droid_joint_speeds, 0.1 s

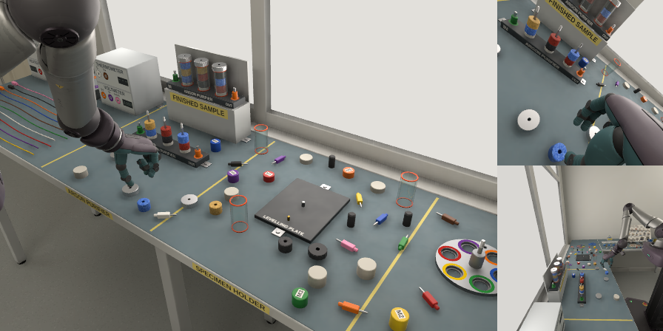R joints 51 64 49 134 25 -41 -71, 423 27 88, 0 0 -100, 98 20 0, 38, tips 15 20 124, 23 73 125, 7 73 125, -10 40 66, -22 40 59. Torso joints 784. Base. Camera 103 -806 665, 51 66 -55, 78 -63 -4

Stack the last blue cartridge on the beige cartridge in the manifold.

[0.02, 0.17, -0.12, -0.08, -0.23, 0.02, 0.00, 0.60, 0.000, 0.000, 0.000, 0.000, 0.000, 0.000, 0.000, 0.000, 0.000, 0.000, 0.000, 0.000, 0.000, 0.000, 0.000, 0.001, 0.000, 0.000, 0.00]
